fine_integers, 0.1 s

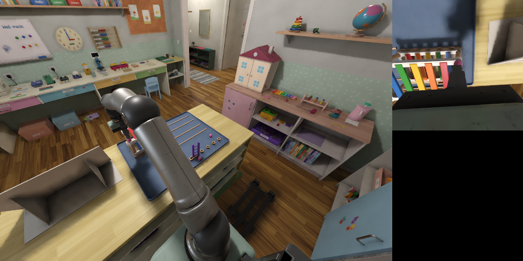R 668 18 197, 0 0 -100, 0 100 0, 0. Base. Camera -6 94 733, 55 -50 -67, -67 -74 0
66761,1790,19732,30,31389,-54,0,0,0,0

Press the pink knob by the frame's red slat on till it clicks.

66760,1790,19532,30,31385,-59,5,3,1,0
